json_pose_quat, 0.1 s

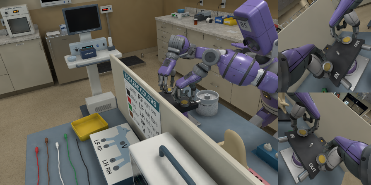R 629 -79 168, 0 0 -100, 89 46 0, 43, tips 15 17 125, 23 75 126, 7 74 125, -10 40 66. L 625 65 168, 0 0 -100, -92 39 0, 41, tips 15 -18 125, 24 -74 126, 6 -73 125, -10 -40 66. Base. Camera 1083 816 679, -28 -84 -47, -93 36 -10
{"right": {"position": [0.629, -0.079, 0.168], "rotation": [0.001, 0.522, 0.853, -0.001], "gripper": 0.043, "thumb": [0.015, 0.017, 0.125], "index": [0.023, 0.075, 0.126], "middle": [0.007, 0.074, 0.125], "ring": [-0.010, 0.040, 0.066]}, "left": {"position": [0.625, 0.065, 0.168], "rotation": [0.001, -0.553, 0.833, -0.002], "gripper": 0.041, "thumb": [0.015, -0.018, 0.125], "index": [0.024, -0.074, 0.126], "middle": [0.006, -0.073, 0.125], "ring": [-0.010, -0.040, 0.066]}, "base": [0.000, 0.000, 0.000]}

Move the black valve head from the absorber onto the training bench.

{"right": {"gripper": 0.033, "thumb": [0.015, 0.022, 0.125], "index": [0.023, 0.069, 0.126], "middle": [0.007, 0.069, 0.125], "ring": [-0.010, 0.041, 0.065]}, "left": {"position": [0.624, 0.065, 0.168], "gripper": 0.023, "thumb": [0.015, -0.022, 0.125], "index": [0.024, -0.068, 0.126], "middle": [0.006, -0.068, 0.125], "ring": [-0.010, -0.041, 0.065]}}
